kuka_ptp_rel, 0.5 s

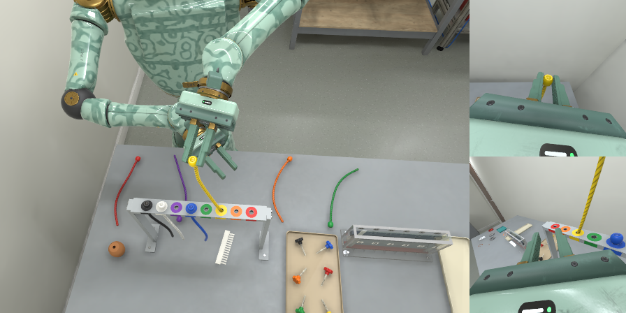R joints 69 18 -88 99 0 -55 -80, 566 81 371, 83 54 -13, 55 -84 0, 30. L joints 132 16 -124 86 70 -32 -96, 649 11 590, 83 -40 -39, -43 -90 -1, 18. Torso joints 443. Base. Camera 960 49 1109, -51 7 -86, 14 99 0

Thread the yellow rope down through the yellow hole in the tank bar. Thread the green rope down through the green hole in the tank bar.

R: PTP_REL {A1 0.04, A2 0.04, A3 0.02, A4 0.07, A5 0.06, A6 -0.03, A7 -0.02}
L: PTP_REL {A1 -1.69, A2 4.63, A3 -0.49, A4 -2.20, A5 3.54, A6 4.02, A7 -10.40}
L: GRIP(0.0)
